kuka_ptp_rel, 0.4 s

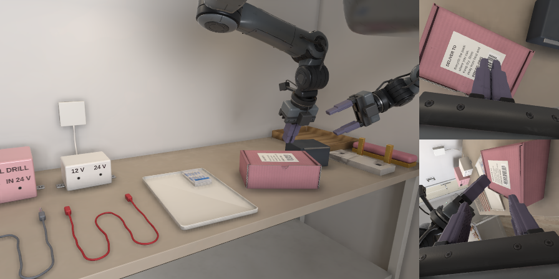R joints 77 65 -120 103 -1 28 -35, 457 -184 192, 21 87 -45, -10 -43 -90, 60. L joints 76 2 -103 84 -71 -36 -10, 491 -49 140, 41 0 -91, 0 -100 0, 6. Torso joints 670. Base. Camera -339 464 380, 92 -29 -26, -29 -96 3

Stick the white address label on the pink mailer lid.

R: PTP_REL {A1 1.46, A2 1.60, A3 0.05, A4 1.47, A5 -1.37, A6 0.00, A7 0.05}
R: GRIP(93.9)
L: PTP_REL {A1 12.93, A2 2.34, A3 -4.34, A4 12.21, A5 -2.38, A6 9.33, A7 11.87}
L: GRIP(67.7)
SET_torso({t1 -2.3})
